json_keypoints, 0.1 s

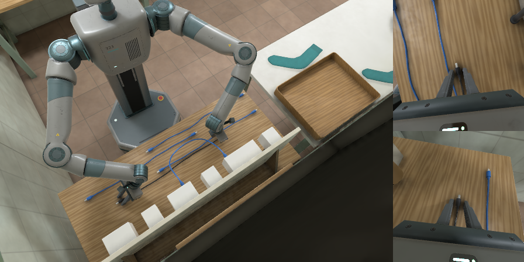R 643 -344 18, 3 -56 -83, -100 -6 0, 32. L 606 278 19, 1 26 -96, 100 -4 0, 29. Base. Camera 989 -158 1396, -32 22 -92, 51 86 3
{"right": {"points": [638.5, -277.0, 117.7, 668.6, -342.7, 18.4, 616.4, -345.8, 18.4]}, "left": {"points": [605.3, 246.7, 134.8, 630.7, 277.4, 19.0, 582.1, 279.4, 19.1]}, "base": [0.0, 0.0, 0.000]}

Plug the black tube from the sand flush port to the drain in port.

{"right": {"points": [639.0, -276.9, 117.6, 669.2, -342.5, 18.2, 616.9, -345.7, 18.2]}, "left": {"points": [604.5, 246.6, 131.5, 630.3, 277.2, 15.8, 581.8, 279.2, 15.7]}, "base": [-0.1, 0.0, 0.000]}
